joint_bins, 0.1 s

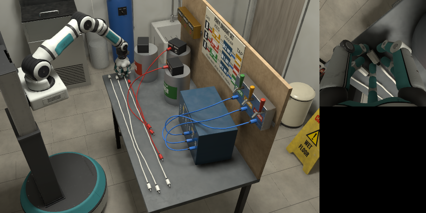R joints -19 64 76 6 38 119, 655 225 21, 2 7 -100, -26 -96 -8, 39, tips 0 -27 146, 27 -9 146, 17 23 146, -16 22 146, -27 -8 146. Torso joints 753. Base. Camera -143 -1522 1452, 39 62 -68, 85 -53 0

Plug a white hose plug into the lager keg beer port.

128 128 129 130 126 126 50 128 128 128 128 128 128 127 127 128 128 128 128 128 128 128 128 128 128 128
